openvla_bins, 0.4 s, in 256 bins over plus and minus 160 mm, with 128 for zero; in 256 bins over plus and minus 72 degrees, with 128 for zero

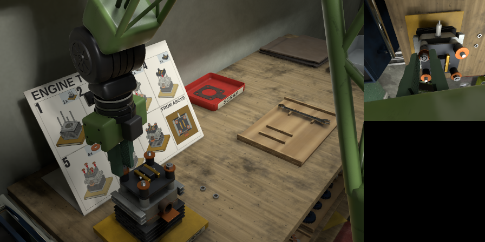R -111 95 678, 1 84 54, 54 -46 70, 19. Base. Camera 614, -1 -84 -54

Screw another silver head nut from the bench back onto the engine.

128 128 128 127 75 95 47 128 128 128
